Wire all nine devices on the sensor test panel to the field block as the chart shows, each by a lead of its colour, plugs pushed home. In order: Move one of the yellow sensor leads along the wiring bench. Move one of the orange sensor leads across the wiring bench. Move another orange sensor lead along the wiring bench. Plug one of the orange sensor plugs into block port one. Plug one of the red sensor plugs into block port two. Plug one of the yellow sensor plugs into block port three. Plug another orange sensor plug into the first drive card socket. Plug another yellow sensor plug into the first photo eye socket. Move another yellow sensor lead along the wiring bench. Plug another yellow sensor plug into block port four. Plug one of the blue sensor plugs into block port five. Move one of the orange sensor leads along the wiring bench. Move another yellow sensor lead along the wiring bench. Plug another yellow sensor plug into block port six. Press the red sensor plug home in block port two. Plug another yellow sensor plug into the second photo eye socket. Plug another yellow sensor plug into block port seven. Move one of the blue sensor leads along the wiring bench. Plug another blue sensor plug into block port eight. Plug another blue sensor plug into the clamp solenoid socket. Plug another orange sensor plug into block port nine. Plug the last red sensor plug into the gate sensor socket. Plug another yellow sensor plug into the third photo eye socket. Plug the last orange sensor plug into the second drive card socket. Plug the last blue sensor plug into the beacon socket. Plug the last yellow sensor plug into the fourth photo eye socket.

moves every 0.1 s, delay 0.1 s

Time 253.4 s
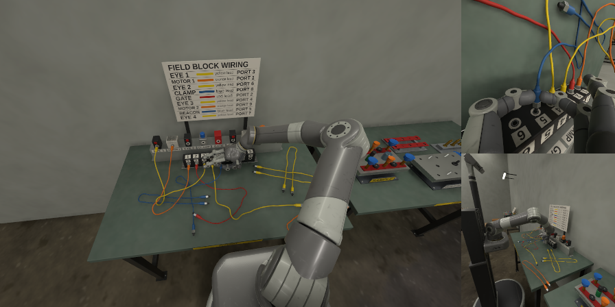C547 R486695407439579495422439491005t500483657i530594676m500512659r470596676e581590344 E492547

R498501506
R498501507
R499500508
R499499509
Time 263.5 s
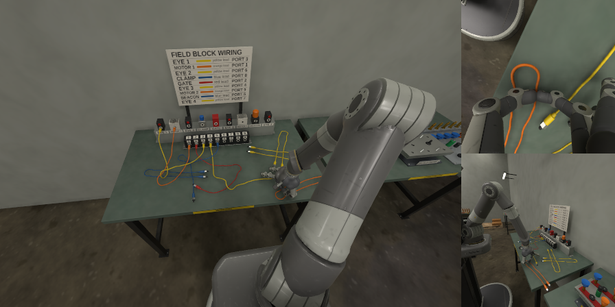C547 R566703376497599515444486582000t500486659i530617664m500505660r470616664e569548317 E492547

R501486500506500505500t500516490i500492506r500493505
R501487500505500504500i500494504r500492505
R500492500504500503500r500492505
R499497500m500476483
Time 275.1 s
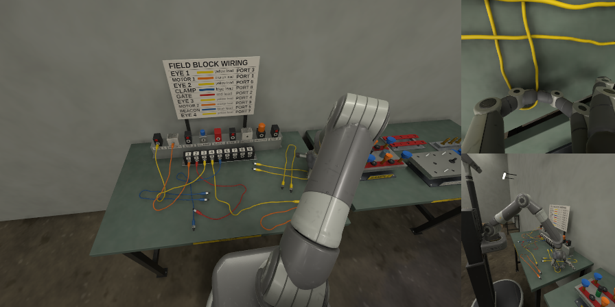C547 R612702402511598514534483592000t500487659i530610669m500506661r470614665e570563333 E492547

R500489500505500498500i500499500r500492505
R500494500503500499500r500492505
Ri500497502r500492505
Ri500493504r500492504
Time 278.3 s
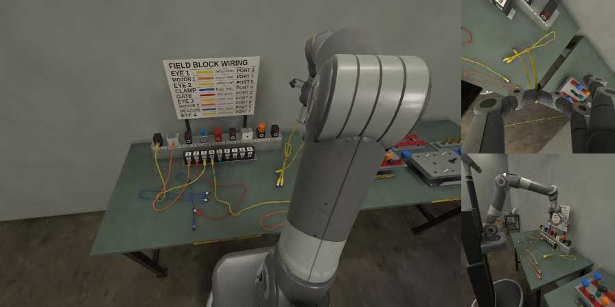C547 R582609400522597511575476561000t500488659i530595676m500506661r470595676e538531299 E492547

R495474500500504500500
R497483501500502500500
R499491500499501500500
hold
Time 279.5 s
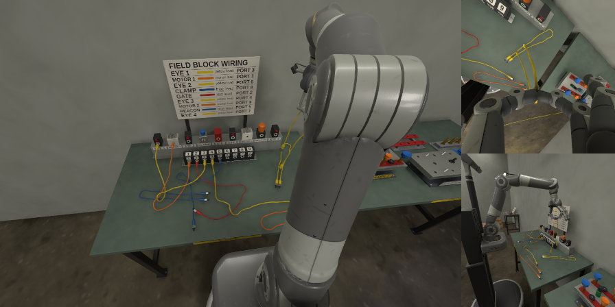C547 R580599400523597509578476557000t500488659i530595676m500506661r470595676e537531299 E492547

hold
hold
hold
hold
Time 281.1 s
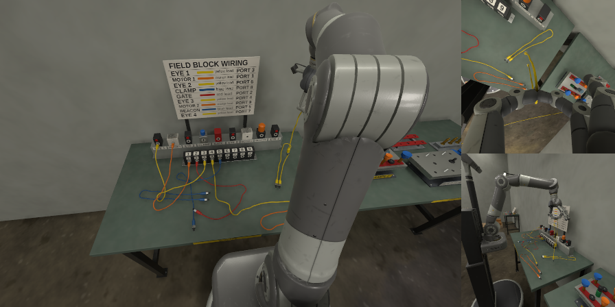C547 R580599400523597509578476557000t500488659i530595676m500506661r470595676e537531299 E492547

hold
hold
hold
hold
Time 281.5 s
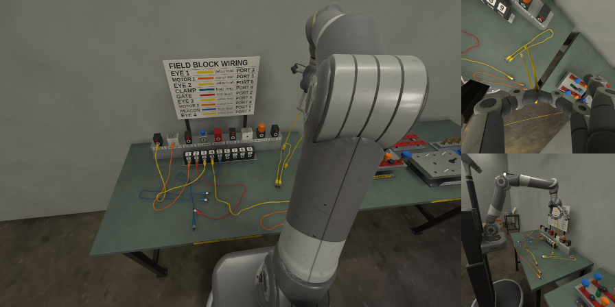C547 R580599400523597509578476557000t500488659i530595676m500506661r470595676e537531299 E492547

hold
hold
hold
hold
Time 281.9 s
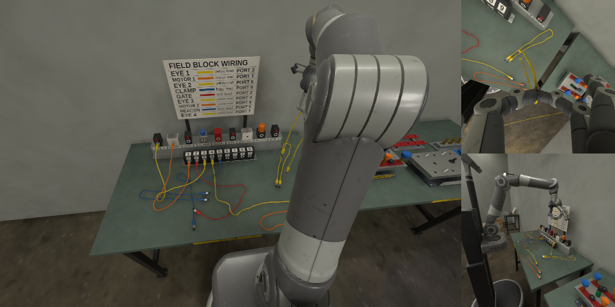C547 R580599400523597509578476557000t500488659i530595676m500506661r470595676e537531299 E492547

hold
hold
hold
hold
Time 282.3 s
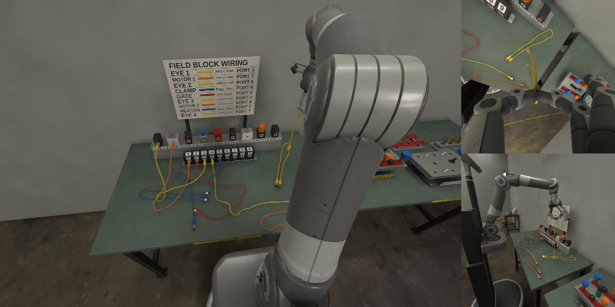C547 R580599400523597509578476557000t500488659i530595676m500506661r470595676e537531299 E492547

hold
hold
hold
hold
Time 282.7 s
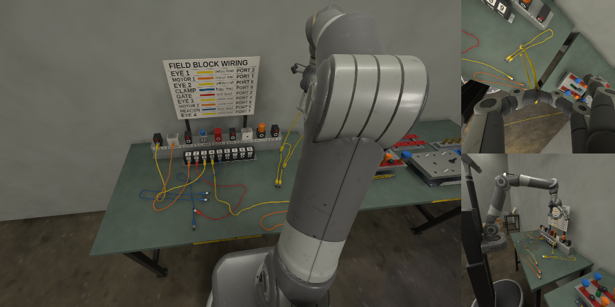C547 R580599400523597509578476557000t500488659i530595676m500506661r470595676e537531299 E492547

hold
hold
hold
hold
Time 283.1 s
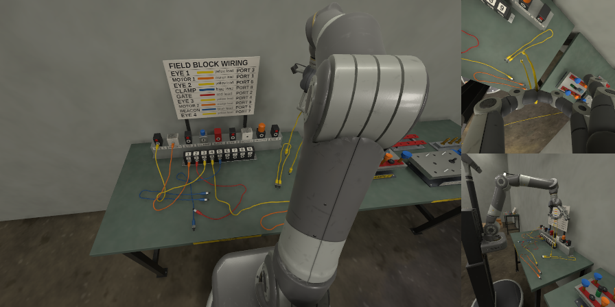C547 R580599400523597509578476557000t500488659i530595676m500506661r470595676e537531299 E492547

hold
hold
hold
hold
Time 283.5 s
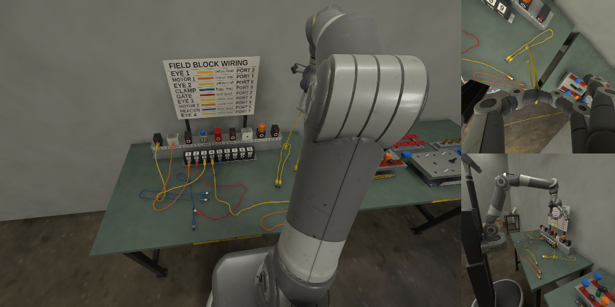C547 R580599400523597509578476557000t500488659i530595676m500506661r470595676e537531299 E492547

hold
hold
hold
hold
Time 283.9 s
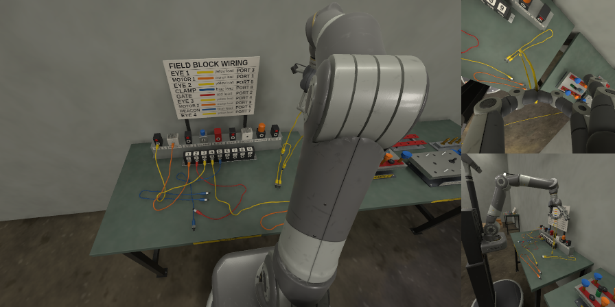C547 R580599400523597509578476557000t500488659i530595676m500506661r470595676e537531299 E492547

hold
hold
hold
hold
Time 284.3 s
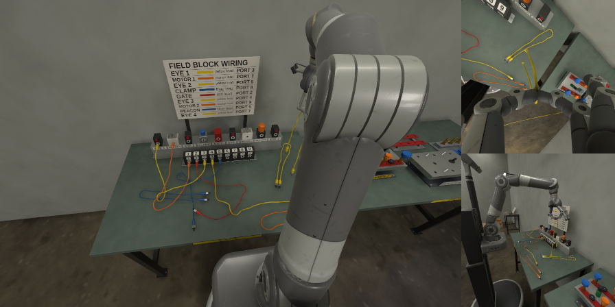C547 R580599400523597509578476557000t500488659i530595676m500506661r470595676e537531299 E492547

hold
hold
hold
hold
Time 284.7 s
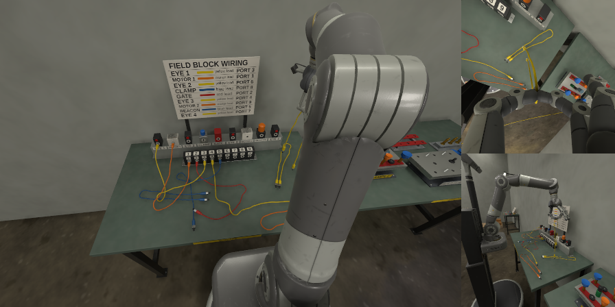C547 R580599400523597509578476557000t500488659i530595676m500506661r470595676e537531299 E492547

R500500500
R502500500500501500500
R504500500
R507499500501502500500
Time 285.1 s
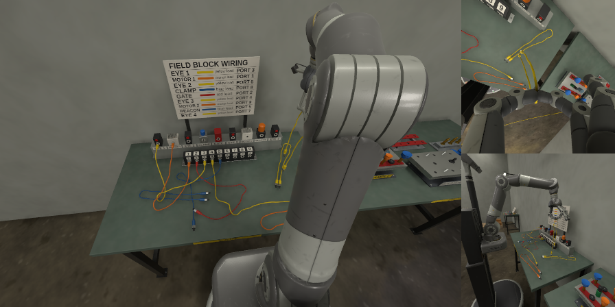C547 R581599400523597509579476557000t500488659i530595676m500506661r470595676e537531299 E492547

R510499500501503500500
R514499500500504500500
R517500500500505499500
R520500500500506499500
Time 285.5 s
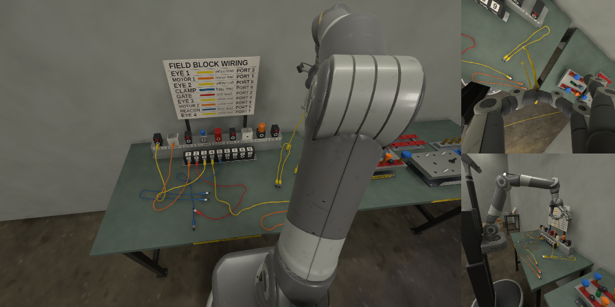C547 R586599400524597508582475551000t500488659i530595676m500506661r470595676e538532301 E492547

R522499499500507499500
R525499499501507499500
R527499500501508499500
R527498500500508499500e511505510
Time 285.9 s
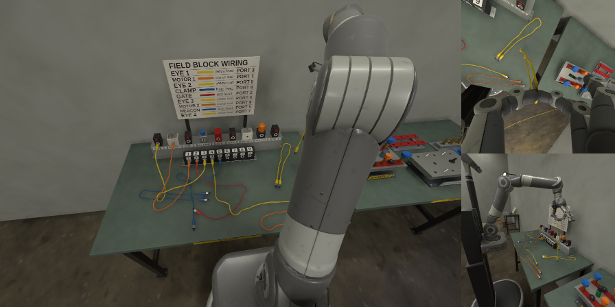C547 R597598400526596506587474541000t500488659i530595676m500506661r470595676e540534305 E492547

R527499500500508499500e511506510
R526500499501508499500
R523499500501507499500t500516489
R520498500500506500500
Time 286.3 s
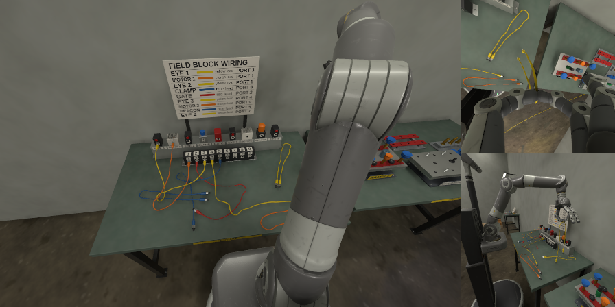C547 R609598400527596503591473531000t500488659i530595676m500506661r470595676e545536310 E492547

R516500500500505500500
R505505499
R492511498
R482519498
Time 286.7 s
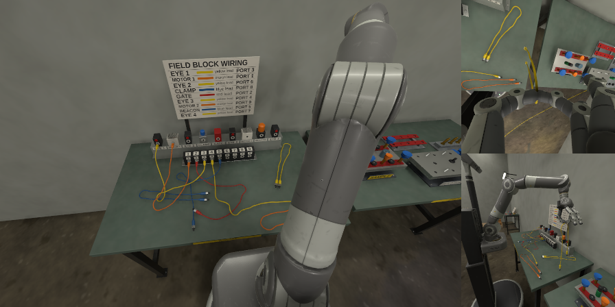C547 R611600399527596502593473527000t500488659i530595676m500506661r470595676e546537311 E492547

R475528498500500500500
R471534497499501500500
R468536496
R468537496500500501500
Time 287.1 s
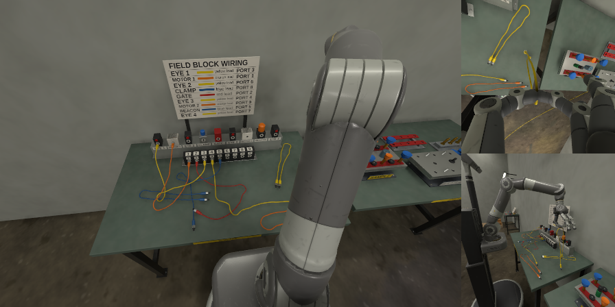C547 R599615398528596501593473526000t500488659i530595676m500506661r470595676e541535308 E492547

R468538496500500501500
R468538496499501501500
R467538497
R467538497
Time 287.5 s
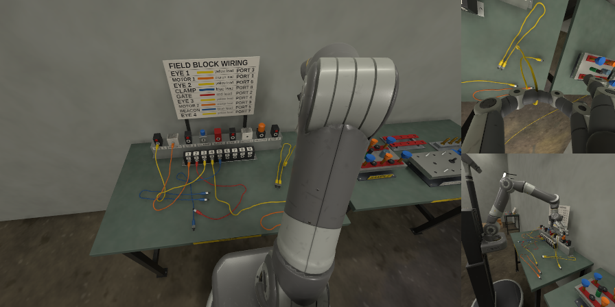C547 R585632397527596500593474526000t500488659i530595676m500506661r470595676e537535307 E492547

R468538496500500501500
R468538496500501502500
R468538496
R468538497499500501500
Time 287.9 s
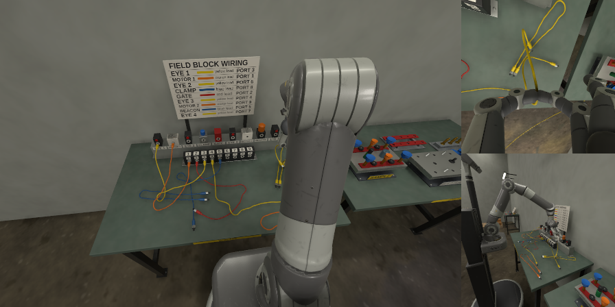C547 R570649395525597499594476525000t500488659i530595676m500506661r470595676e533536311 E492547

R468538497
R468538496
R468538496500501501500
R468538496499501502500
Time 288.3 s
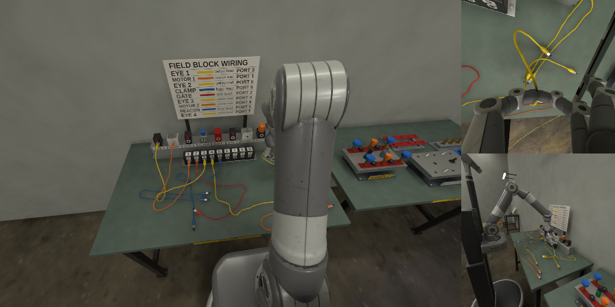C547 R557664394525597498594476525000t500488659i530595676m500506661r470595676e529539315 E492547

R468538497
R468538497
R468537496500500501500
R470536496500501501500
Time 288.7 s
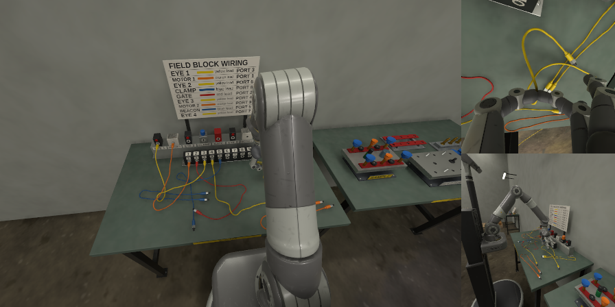C547 R543682393523597497594478524000t500488659i530595676m500506661r470595676e523545323 E492547

R473534497500501501500
R477529497500500502500
R481524498
R486521498500500502500
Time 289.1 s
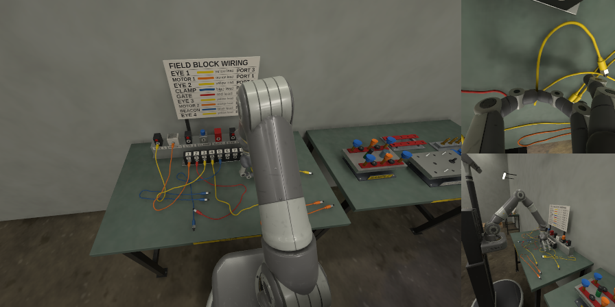C547 R531697391522598496595480524000t500488659i530595676m500506661r470595676e516553332 E492547

R489517499500500502500
R493512499500500502500
R495507499
R498503499
